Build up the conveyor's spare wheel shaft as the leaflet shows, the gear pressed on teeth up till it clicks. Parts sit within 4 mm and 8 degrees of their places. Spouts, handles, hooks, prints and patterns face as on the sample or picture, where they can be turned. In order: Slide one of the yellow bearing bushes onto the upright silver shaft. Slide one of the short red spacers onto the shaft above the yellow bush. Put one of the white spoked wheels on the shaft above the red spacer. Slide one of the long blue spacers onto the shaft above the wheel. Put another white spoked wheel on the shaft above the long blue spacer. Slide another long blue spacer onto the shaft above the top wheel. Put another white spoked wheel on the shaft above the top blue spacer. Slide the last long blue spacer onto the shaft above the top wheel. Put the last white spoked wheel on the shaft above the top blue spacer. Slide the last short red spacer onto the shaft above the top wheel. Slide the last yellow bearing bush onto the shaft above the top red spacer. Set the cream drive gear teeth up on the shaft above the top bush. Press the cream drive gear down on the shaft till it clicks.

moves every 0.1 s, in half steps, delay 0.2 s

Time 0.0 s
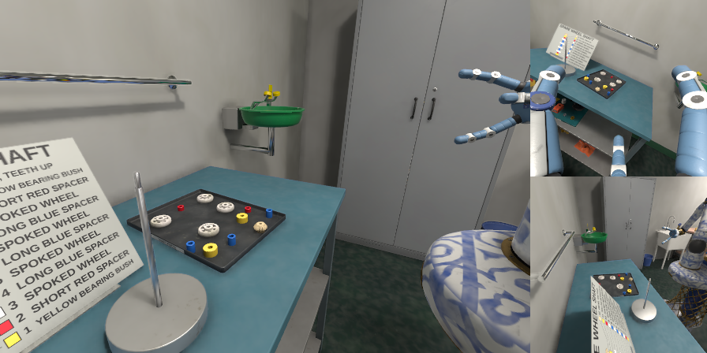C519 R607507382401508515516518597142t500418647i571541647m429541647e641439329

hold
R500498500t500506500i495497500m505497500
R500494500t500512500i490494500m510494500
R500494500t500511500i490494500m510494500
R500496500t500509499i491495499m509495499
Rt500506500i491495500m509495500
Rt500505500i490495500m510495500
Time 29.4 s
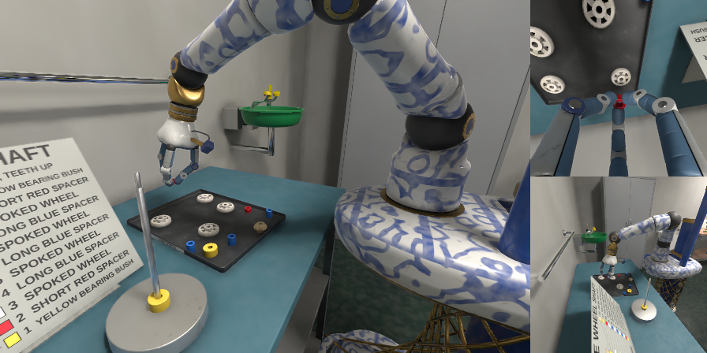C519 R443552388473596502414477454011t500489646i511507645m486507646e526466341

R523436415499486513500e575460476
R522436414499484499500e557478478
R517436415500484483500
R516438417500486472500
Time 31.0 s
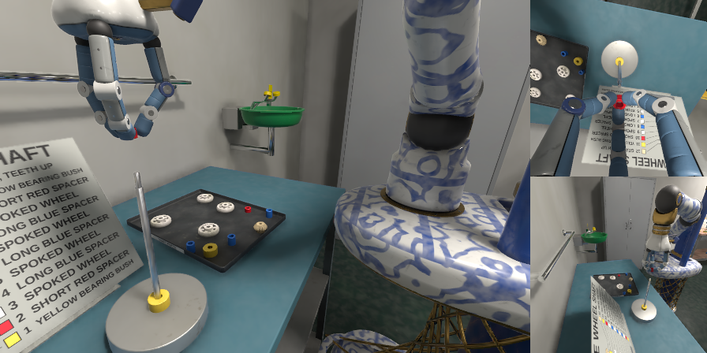C519 R460511320499600500428500431011t500489646i511507645m486507646e540463327

Rt499514493i483491490m521489487
hold
hold
R501512501
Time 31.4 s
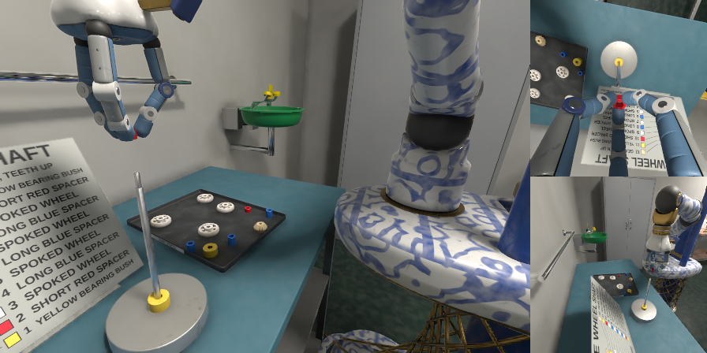C519 R460511319500600500428500431011t500489646i511507645m486507646e540463327

R501526501503500500500
R501534501
R501536501501500501500
R500536503e507510484
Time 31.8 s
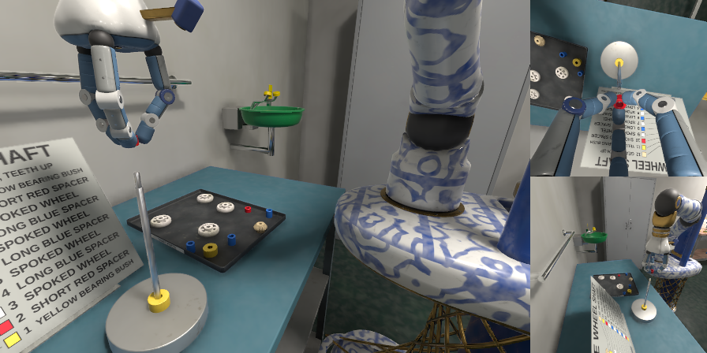C519 R460514320500600501428500431011t500489646i512507645m487508646e540463326

R501532501
R500528500
R500524500
R500518500t499514492i482492490m521488486
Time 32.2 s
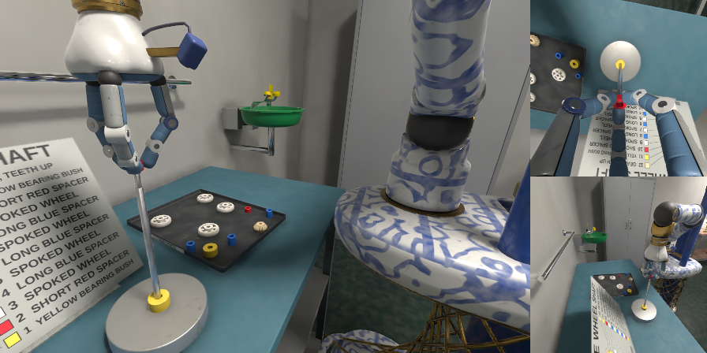C519 R460522320499600501428500431011t500489646i512507645m487508646e541465323

R500512500t499514492
R501506501t499514492
Rt499513493
Rt499513493
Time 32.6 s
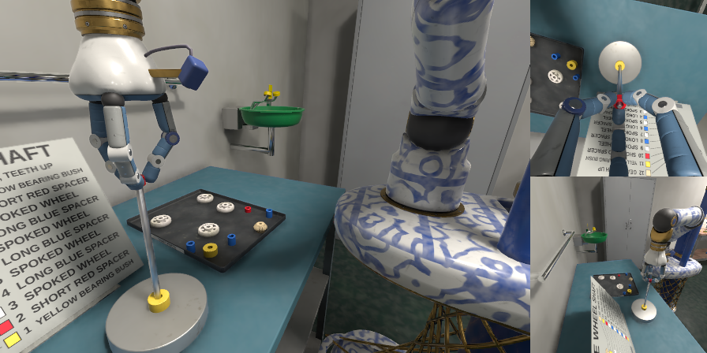C519 R460526320499600501428500431011t500489646i512507646m487508646e542466323

Rt499513493
Rt499513493
Rt499513493
R500500500t499513493
Rt499513493
R497500500t499513493
R497504500t499513493
R500508500t499513493m521489486
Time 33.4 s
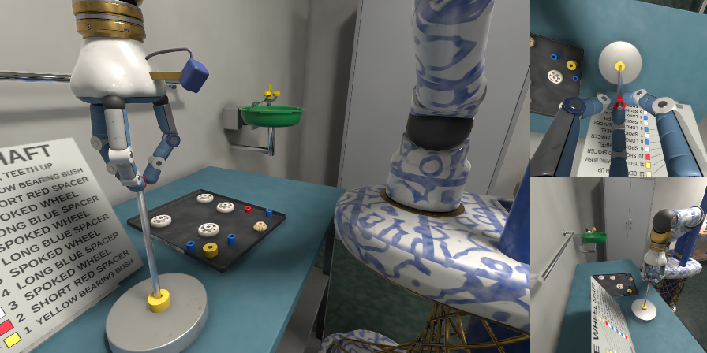C519 R460526320499600501428500431011t500489646i512507646m487508646e542466322

R500500500t499513493
Rt498513493
Rt498513493
Rt498513493
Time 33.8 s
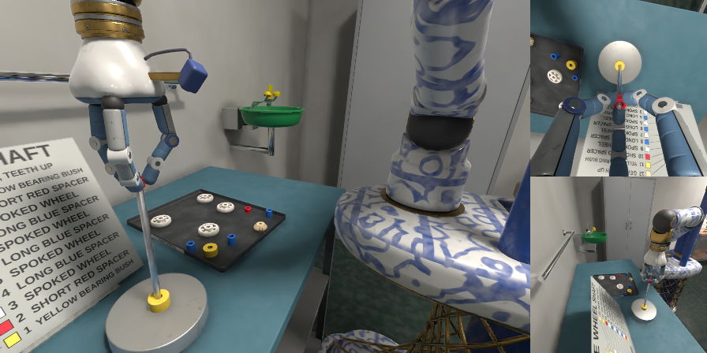C519 R460526320499600501428500431011t500489646i512507646m487508646e541466323

Rt498513493
Rt498513493
Rt498513493
R501500501t498513493
R504498501t498513493
R503502500t498513493
R501506499t498513493
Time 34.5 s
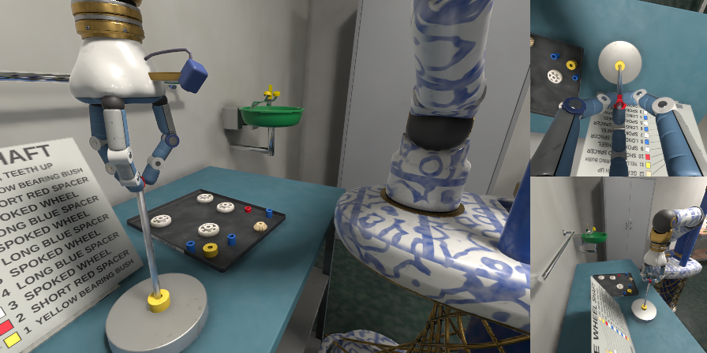C519 R460526320499600501428500431011t500489646i512507646m487508646e541466323

R500506500t498513493
Rt498513493
Rt498513493
Rt498513493
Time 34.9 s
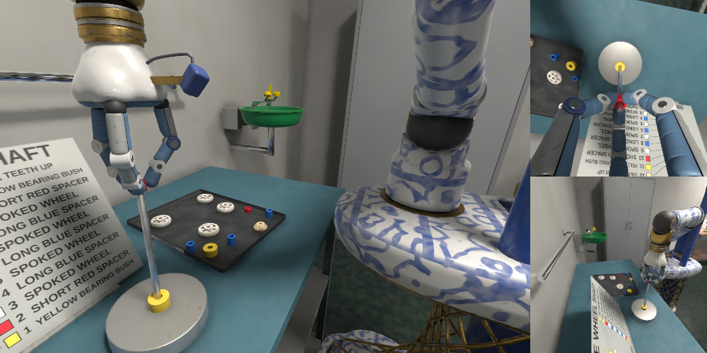C519 R460527320499600501428500431011t500489646i512507646m487508646e542466322

Rt498512494i483492490
R501508501499500501500t498508496i488494494m517491491
R501520501497500503500t499506497i491496496m513493493
R503526500490500510500t499504498i493498497m511494494
R503528500483498517500t499503498i494499497m509495495
R506528503479498521500t499503499i495499498m508495496
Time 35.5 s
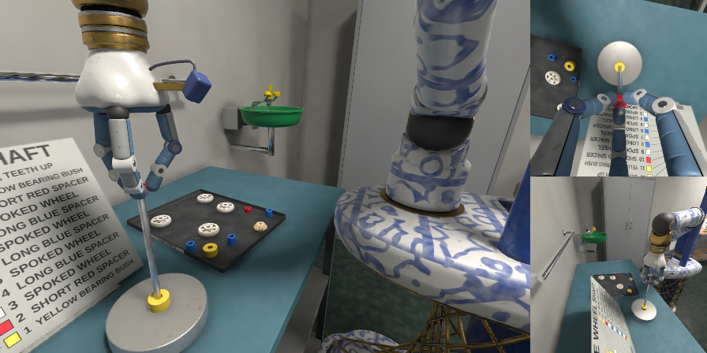C519 R460529320498600500428499431012t500489646i512507646m487508646e543466322

R506530503476500524500i496499498m507496496e541466507
R506532500476500527500t499503499m507497497
R506532500476498527500m507497497
R506534500474498525500t500502499i497499499m507497497
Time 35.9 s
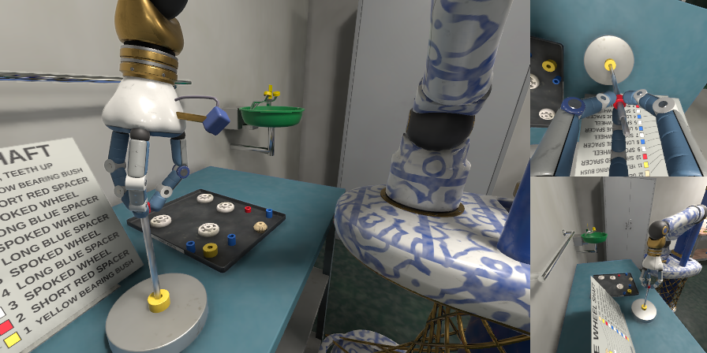C519 R460536320483597485430478432013t500488646i512508646m486508646e550459323

R504534499474498525500m507497497
R504544499480500520500i498499499e496484524
R503560497487500513500m507497497e482506504
R500574497e469522491
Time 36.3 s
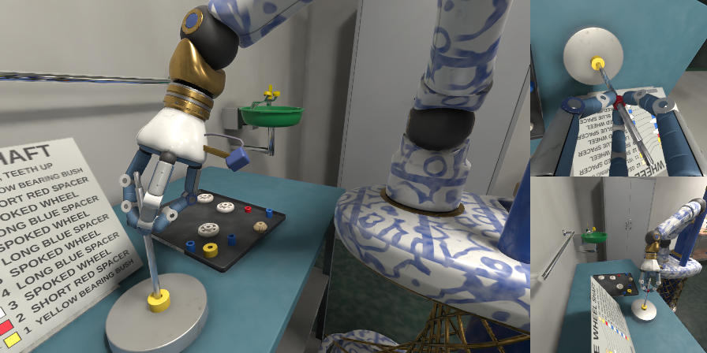C519 R461542321465588468437453438014t500487646i512508646m485509647e554451330

R500580497i499500500e463532483
R499576496499500501500m507496497e465538481
R499568496m506496497e469536483
R501548496t500501500i499500500m503498499e477528486
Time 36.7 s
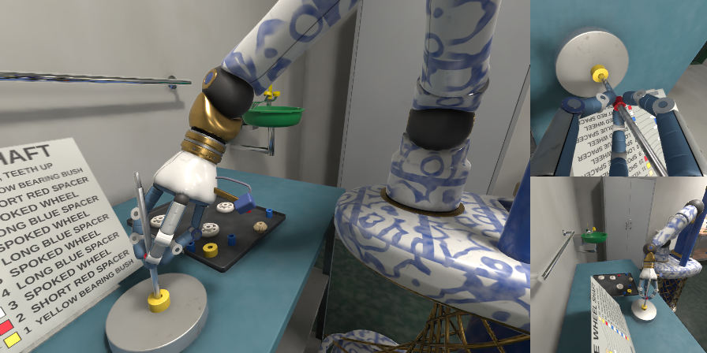C519 R461557321460584464440446441014t500487646i512508646m484509647e549455329

R499532496t500499500i500500499m500501500
Ri501500500m499501500
R499502496t500498500i502501500m499501500
R499498496t500497500i503501500m499501499
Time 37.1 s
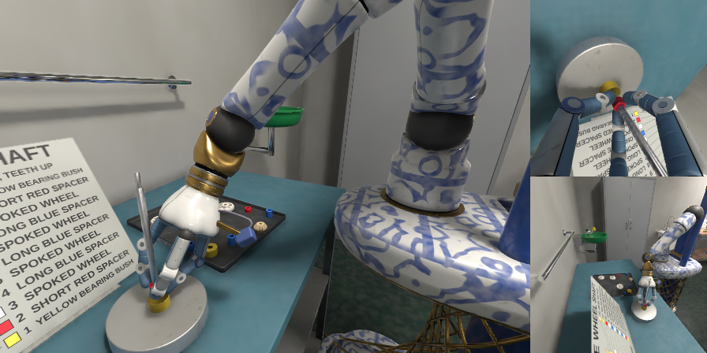C519 R461568321460584464440446441015t500486647i511508646m483510647e544461326

Rt500495500i504502500m497502499
hold
Rt500496501m498501500
Rt500496501m501500500
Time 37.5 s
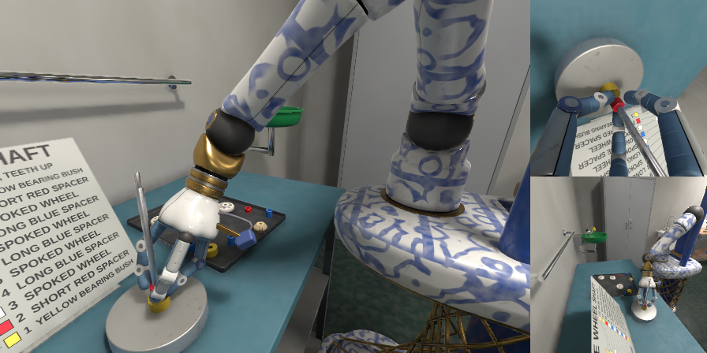C519 R461568320460584464440446441020t500484646i514509646m481511647e544461326

Rm502499500
Rt500496502
Rt500496502
hold
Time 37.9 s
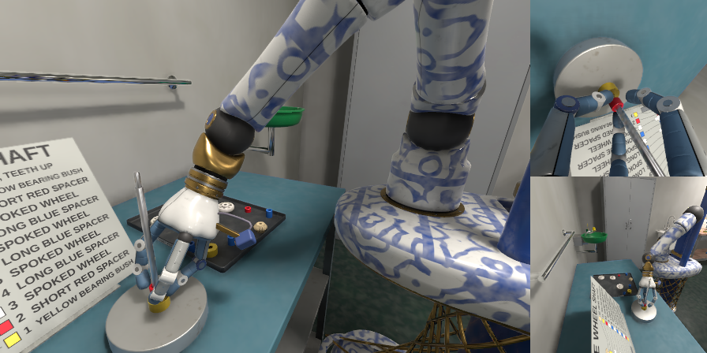C519 R461568320460584464440446441023t500483645i516510646m480512647e544461326

Rt500494502m499500500
R510492510t500485502i506503500m495503500
R523476523t500477501i512506500m490506500
R535458538t500476500i516508501m487507500
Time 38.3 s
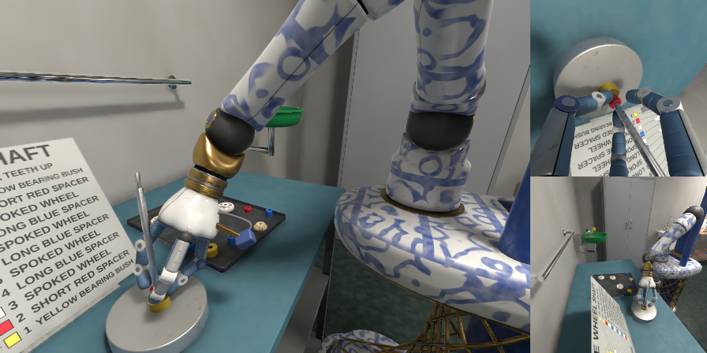C519 R461568321460584464440446441024t500482646i516511646m481511647e544461326

R544446553501500499500t500490499
R531456574507502493500t500500499e527462533
R507478592517506486500t500504500e503490514
R490496595524510482500m499501500e482514496
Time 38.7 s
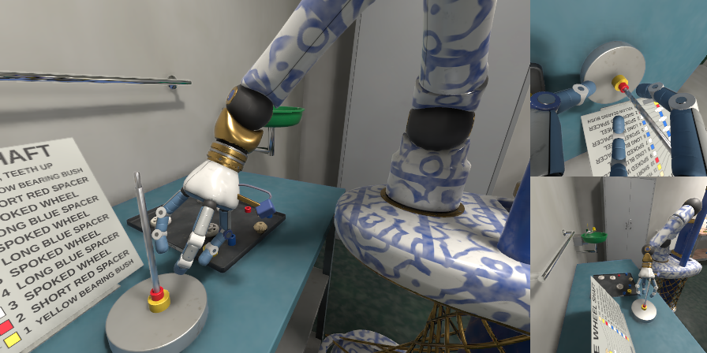C519 R469559330460585464440447441060t500458647i531518647m469518647e550452332

R484504592527510479500e469530480
R483508588528510475500
R481512583527512473500
R484518586523512472500
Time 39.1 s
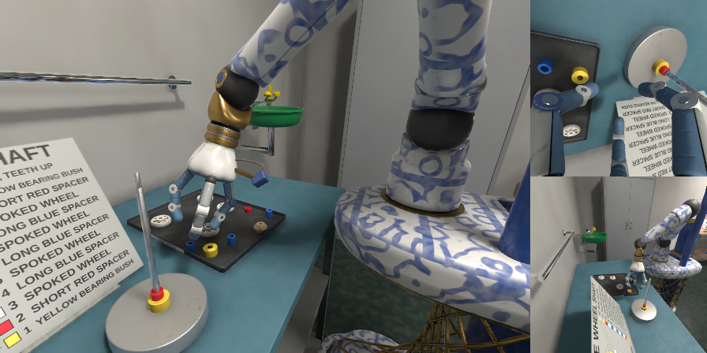C519 R468558348469593479431463438060t500462647i532519647m467519647e547453332

R487524592519510470500e428562504
R490536586513508473500e426562517
R494548574507508479500e432558525
R498548549503506486500
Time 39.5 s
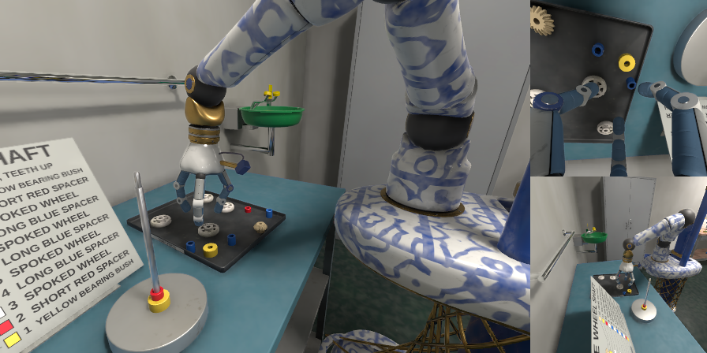C519 R464563370491600498420492440060t500462647i533519647m467519647e534465331

R498540524
R500524506
R500508500500500500500
hold
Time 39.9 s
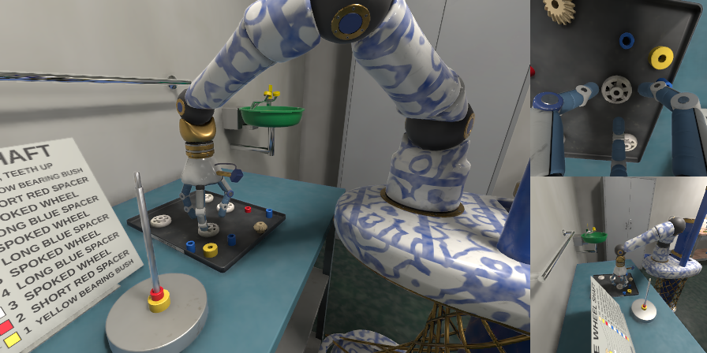C519 R464572379500600500418500443060t500462647i533519647m467519647e523475335

hold
R501500501
R503504503
R503506503
R503510503
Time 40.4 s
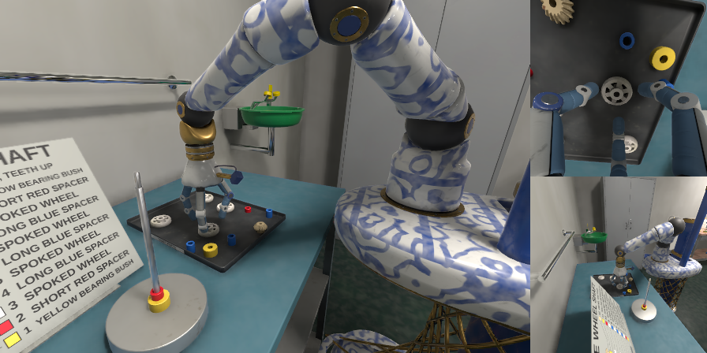C519 R464573379500600500418500443060t500462647i533519647m467519647e523475335

R503520503
R501528501
R500524500
R500514500
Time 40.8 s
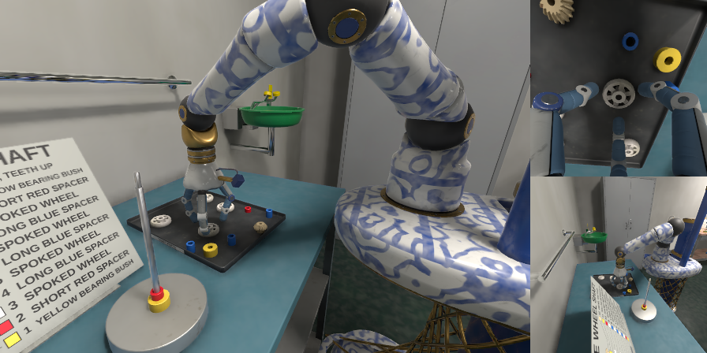C519 R465576380500600500418500443060t500462647i533519647m467519647e522476336

R500508500
hold
hold
Rt500503500i497498500m502499500
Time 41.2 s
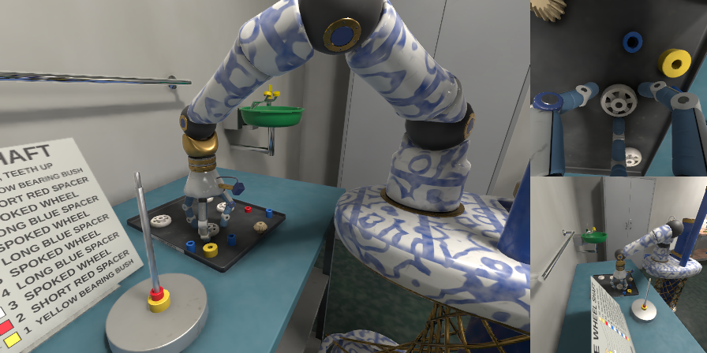C519 R465580380500600500418500443060t500462647i533519647m467519647e521478336

Rt500505500i495497500m504497500
Rt500505500
Rt500505500i495497500m504498500
Rt500505500i495497500m504498500
Rt500505500i495497500m504498500
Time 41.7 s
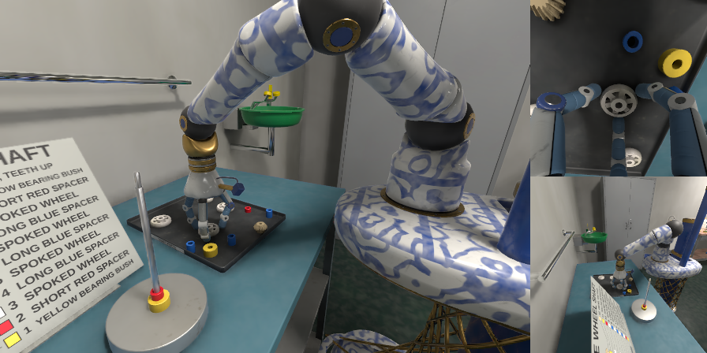C519 R465580380500600500418500443051t500466647i529517647m470517647e521478336

Rt500501500i499500500m501499500
Rt500506498i492495497m508496498
Rt500512496i484490493m516491494
Rt500517493i478487489m521488490
R501498501
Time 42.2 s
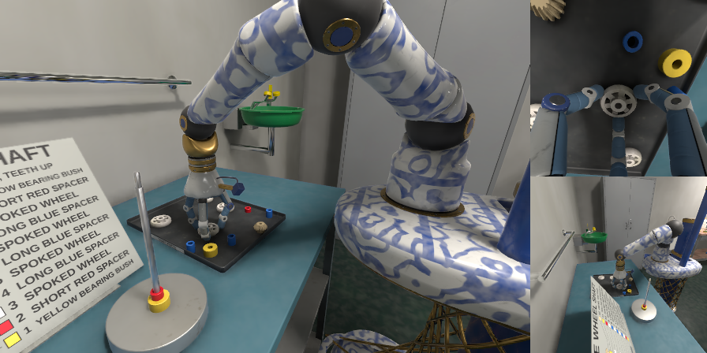C519 R465580380500600500418500443045t500470647i526515647m473516647e521478336

R501492501
R500482500e506496494
R501470499
R500462500
